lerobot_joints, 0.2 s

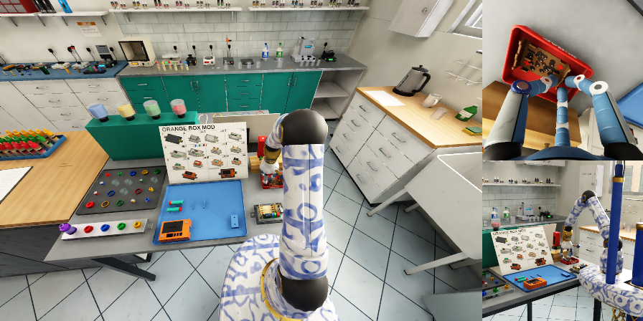R joints 2 35 -4 107 2 38 -96, 514 -39 29, 1 -2 -100, 1 100 -2, 13, tips 0 -17 147, 11 6 146, -11 6 146. Torso joints 594. Base. Camera 20 144 718, 68 -6 -73, -9 -100 0
{"j1.pos": 1.6, "j2.pos": 34.8, "j3.pos": -3.7, "j4.pos": 106.5, "j5.pos": 2.1, "j6.pos": 38.2, "j7.pos": -95.8, "grip.pos": 9, "thumb_x.pos": 0.0, "thumb_y.pos": -17.2, "thumb_z.pos": 146.5, "index_x.pos": 11.5, "index_y.pos": 6.5, "index_z.pos": 145.9, "middle_x.pos": -11.5, "middle_y.pos": 6.3, "middle_z.pos": 145.9, "t1.pos": 594.2, "forward.pos": 0.0, "left.pos": 0.0, "turn_left.pos": 0.0}

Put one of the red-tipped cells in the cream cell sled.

{"j1.pos": 1.3, "j2.pos": 32.4, "j3.pos": -3.8, "j4.pos": 106.1, "j5.pos": 1.8, "j6.pos": 41.0, "j7.pos": -95.0, "grip.pos": 28, "thumb_x.pos": 0.0, "thumb_y.pos": -28.2, "thumb_z.pos": 146.5, "index_x.pos": 23.9, "index_y.pos": 14.0, "index_z.pos": 146.7, "middle_x.pos": -23.5, "middle_y.pos": 13.8, "middle_z.pos": 146.7, "t1.pos": 594.3, "forward.pos": -0.1, "left.pos": 0.1, "turn_left.pos": 0.0}
